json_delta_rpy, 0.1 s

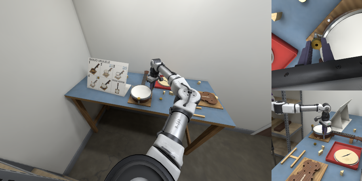R 890 -80 92, -1 0 -100, -75 67 1, 22. Base. Camera 254 8 603, 75 7 -66, 9 -100 0

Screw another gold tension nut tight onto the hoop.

{"arm": {"rotation": {"roll": -0.2, "pitch": 0.0, "yaw": -0.1}, "grip": 0.34}}
